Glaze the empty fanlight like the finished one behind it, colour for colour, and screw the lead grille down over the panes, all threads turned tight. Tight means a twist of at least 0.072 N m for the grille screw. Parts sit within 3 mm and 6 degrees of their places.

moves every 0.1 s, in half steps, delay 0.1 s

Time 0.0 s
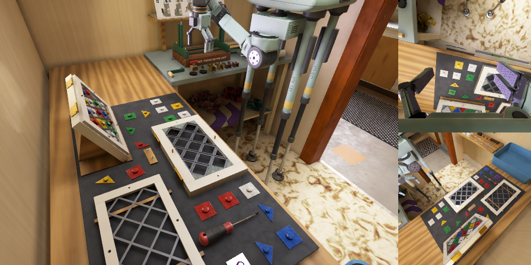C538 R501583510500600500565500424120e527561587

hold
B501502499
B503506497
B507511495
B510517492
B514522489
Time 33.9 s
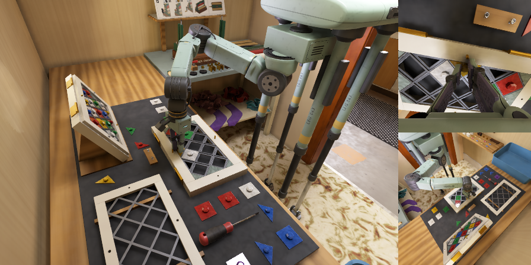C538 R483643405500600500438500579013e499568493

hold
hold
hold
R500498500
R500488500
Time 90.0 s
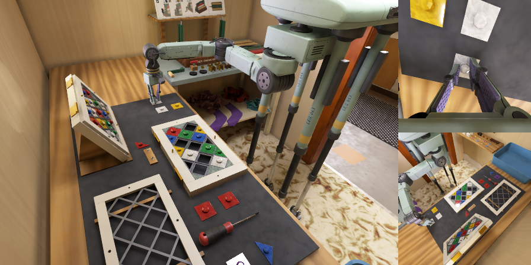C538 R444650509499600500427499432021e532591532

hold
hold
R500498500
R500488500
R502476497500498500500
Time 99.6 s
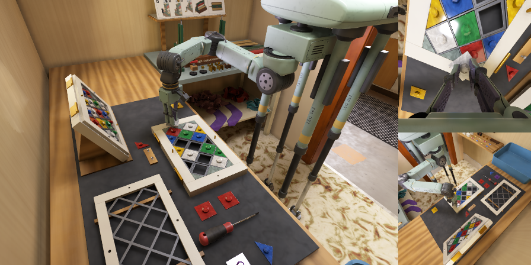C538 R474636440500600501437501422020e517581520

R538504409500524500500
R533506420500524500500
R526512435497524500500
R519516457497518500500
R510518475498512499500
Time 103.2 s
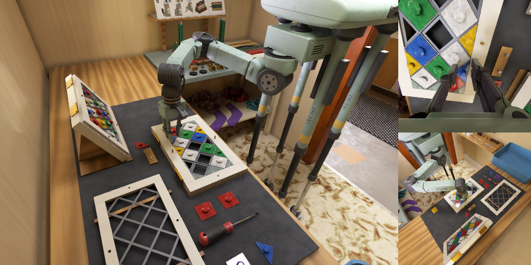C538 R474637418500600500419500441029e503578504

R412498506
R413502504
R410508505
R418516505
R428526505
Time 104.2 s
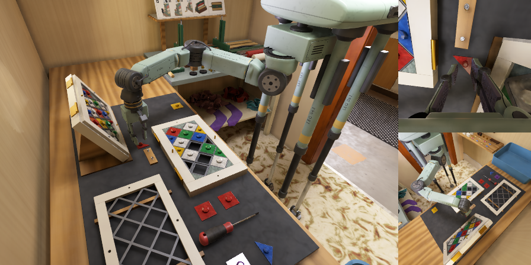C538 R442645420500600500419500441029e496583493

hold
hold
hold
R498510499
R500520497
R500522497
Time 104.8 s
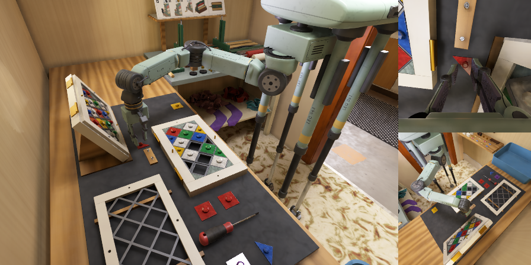C538 R442646420500600500419500441029e496584493

R500516497
R500510500
hold
hold
R500500500503500500471
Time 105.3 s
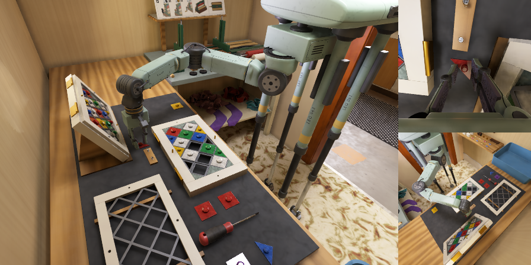C538 R442650419500600500419500441029e495586493

hold
R500500500500500500500
hold
hold
hold
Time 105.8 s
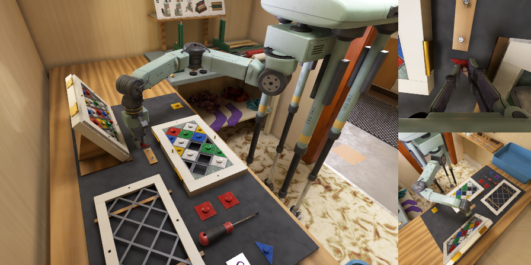C538 R442650420500600500419500441015e495586492

hold
hold
R500498500
R500488500
R503476500500502500500
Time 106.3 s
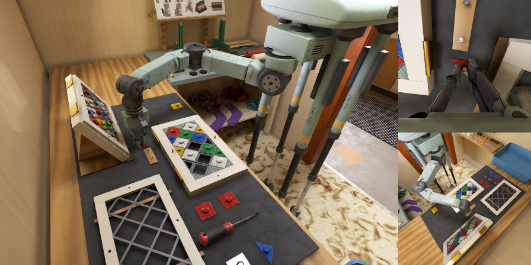C538 R442650420500600500419500441014e495586492

R516460502500512500500
R534450500500520500500
R562450500500526500500
R586462500501530498500
R599476502501532498500e527484539
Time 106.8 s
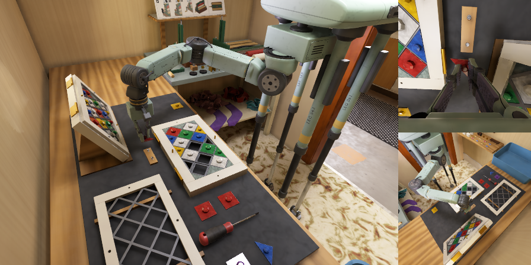C538 R449639419500600500412500452014e498580496

R608488503500532497500
R614496503498532499500
R612498501500532497500
R609500502501532498500
R609502502501532498500
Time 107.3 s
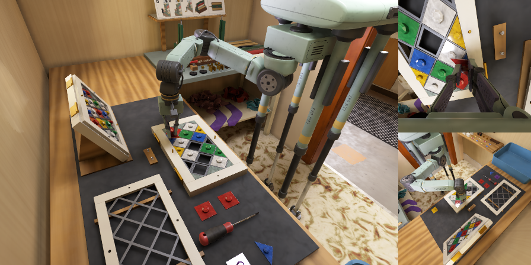C538 R478636420499600500402499480014e505575506

R609502502500532497500
R605504501500532497500
R590508501500530497500
R573512501498528499500
R547518499498520499500
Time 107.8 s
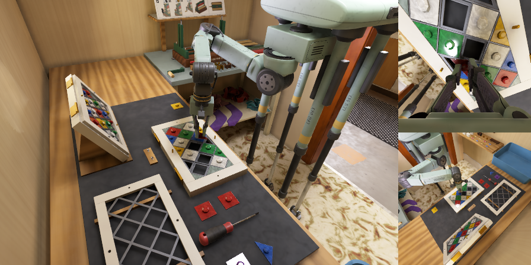C538 R505637421499600501400499509014e511570510

R527520500501512498500
R510516500
R503508500
hold
hold
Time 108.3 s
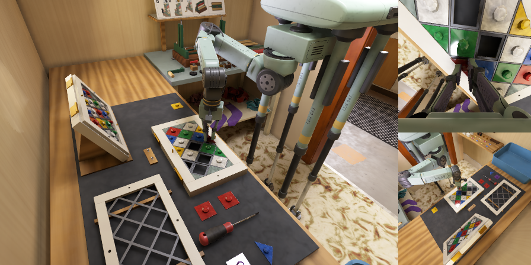C538 R512641421500600501402500519014e510569510

hold
R497504500497500500500
R497508500
R500510500
R501510498
R500508500
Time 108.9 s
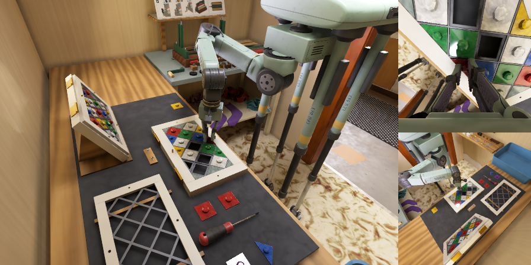C538 R512642421500600500402500519014e511570511

R500506500
hold
hold
hold
R498502499500498500510
R498500499
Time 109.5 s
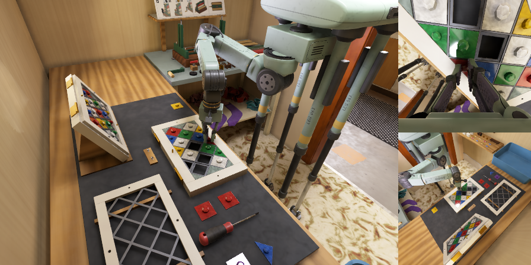C538 R512643421500600500402500519013e510571511

hold
hold
hold
hold
hold
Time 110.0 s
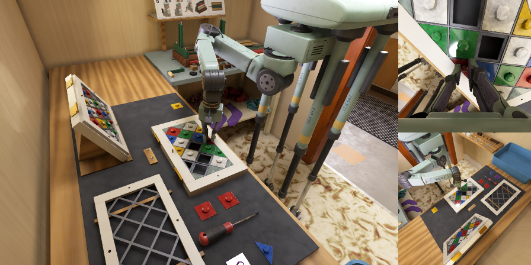C538 R512643421500600500402500518021e510571510

hold
R500494500
R500484500
R496470509502500501510
R487460525
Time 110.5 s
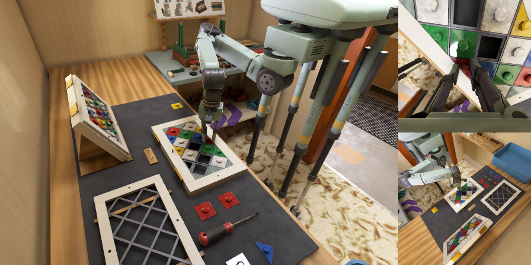C538 R512640421500600500402500518024e512569511

R475466549
R465480573
R458492586
R456496589
R455500591
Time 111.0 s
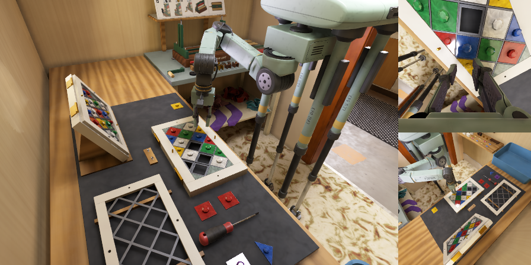C538 R504635438500600500402500518034e525571524

R454500592
R454500592
R455500591
R455502591
R453502590
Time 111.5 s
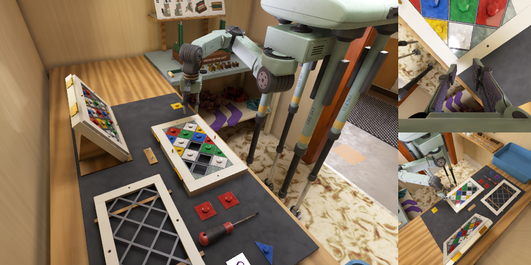C538 R492634462500600500402500518034e543577535

R454502592
R455502591
R453506590
R453512590
R460522580
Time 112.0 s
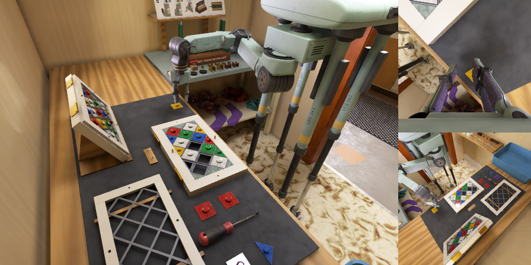C538 R479636487500600500402500518034e552581539

R469532564
R478536541
R489534519
R497526505
R500514500
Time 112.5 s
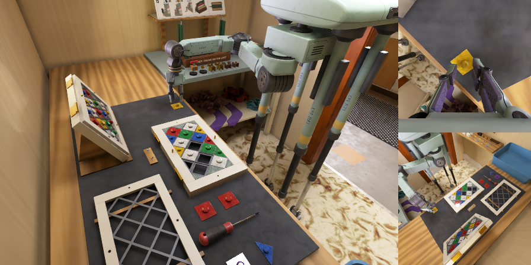C538 R473644499500600500402500518034e553586540

R501506498
hold
hold
R498500499
hold
hold
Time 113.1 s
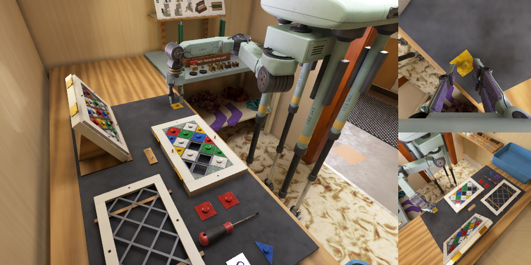C538 R473645499500600500402500518034e554586540

hold
R502510501
R502520501498500499500
R502522501e503518502
R500516500e503516502
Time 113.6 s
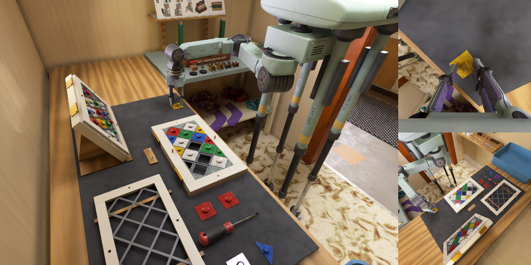C538 R473648499500600500402500518034e554588540

R500510500
R500504500
hold
R500502500500500500466
hold
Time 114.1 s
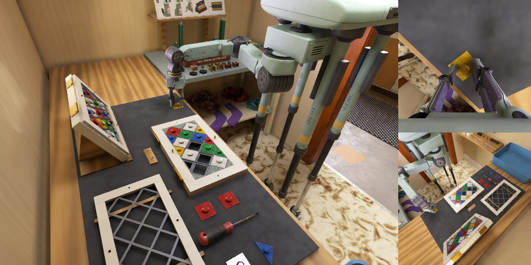C538 R473650499500600500402500518034e554590540

R500500500
hold
hold
hold
hold
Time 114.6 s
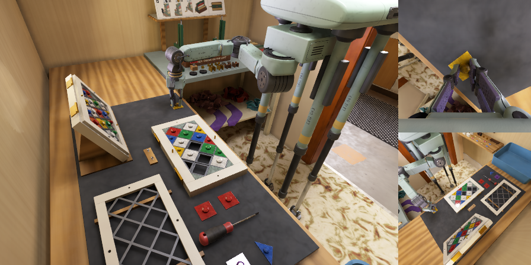C538 R473650499500600500402500518020e554590540

hold
R500498500
R500488500
R501476496500498500500
R506460485500492500500
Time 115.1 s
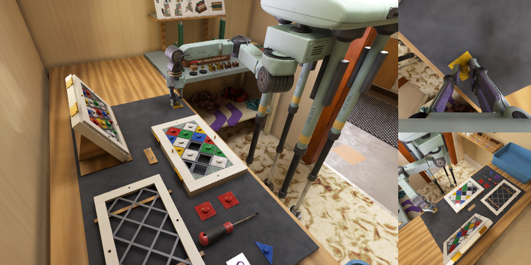C538 R473647499500600500402500518020e554588540

R509450470500486500500
R518454444500482500500
R524462421500480500500
R528476409500482500500
R529486408498482499500
